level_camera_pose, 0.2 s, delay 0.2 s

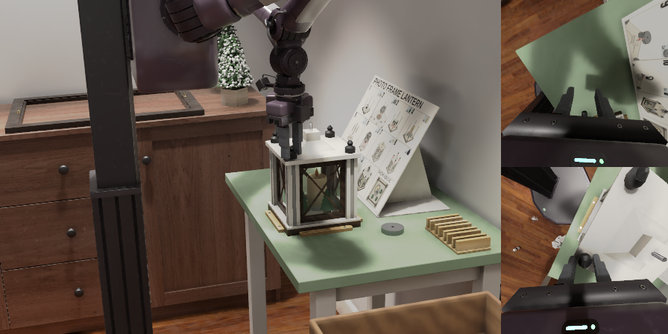R 74 482 1582, 1 100 0, 68 -1 73, 31. L 83 549 1935, 0 100 0, 97 0 -26, 38. Base. Camera 682, -1 31 95, 100 4 0
R518621646501600500568499573031 L521637734500600500597500474038 B500500500

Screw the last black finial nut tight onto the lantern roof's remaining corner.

R519620646500600500496500600031
